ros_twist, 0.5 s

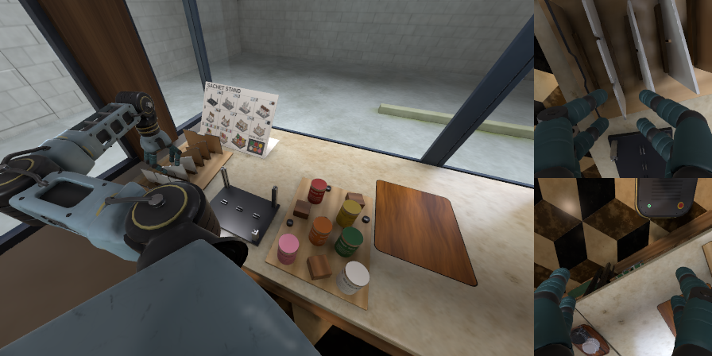R 341 -328 334, 0 0 -100, 0 100 0, 112, tips 19 -66 131, 19 66 131, -19 66 131, -19 -66 131. L 83 684 140, 1 -2 -100, 95 31 0, 33, tips 19 25 131, 19 -25 131, -19 -25 131, -19 24 131. Base. Head 55 45. Camera 97 67 569, 40 58 -71, 82 -57 0

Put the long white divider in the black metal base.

right_twist: {linear: {x: 0.000, y: 0.001, z: 0.000}, angular: {x: 0.00, y: 0.00, z: 0.00}}
right_gripper: {position: 0.112}
right_thumb: {thumb_x: 0.000, thumb_y: 0.000, thumb_z: 0.000}
right_index: {index_x: 0.000, index_y: 0.000, index_z: 0.000}
right_middle: {middle_x: 0.000, middle_y: 0.000, middle_z: 0.000}
right_ring: {ring_x: 0.000, ring_y: 0.000, ring_z: 0.000}
left_twist: {linear: {x: -0.118, y: 0.142, z: -0.060}, angular: {x: -0.01, y: 0.00, z: 0.45}}
left_gripper: {position: 0.033}
left_thumb: {thumb_x: 0.000, thumb_y: 0.000, thumb_z: 0.000}
left_index: {index_x: 0.000, index_y: 0.000, index_z: 0.000}
left_middle: {middle_x: 0.000, middle_y: 0.000, middle_z: 0.000}
left_ring: {ring_x: 0.000, ring_y: 0.000, ring_z: 0.000}
cmd_vel: {linear: {x: 0.000, y: 0.000}, angular: {z: 0.000}}
head: {pan: 0.00, tilt: 0.00}
